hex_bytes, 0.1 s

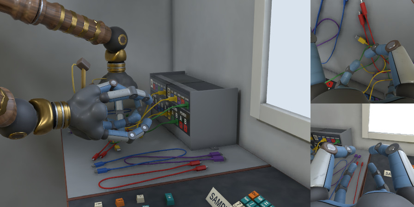R -43 198 774, 85 9 52, 31 70 -64, 55, tips 0 -37 179, 37 0 179, 0 37 179, -37 0 179. L -131 322 1062, -1 100 0, -99 -1 -16, 22, tips 0 21 163, 146 0 158, 0 -21 162, -146 0 157. Base. Camera 1209, -1 23 97, 100 3 0

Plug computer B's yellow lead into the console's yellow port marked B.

800800800800800800B818008008008008008008008008008008008008238108637FD8057C8E2B800800800800800800800800800800800800800800800
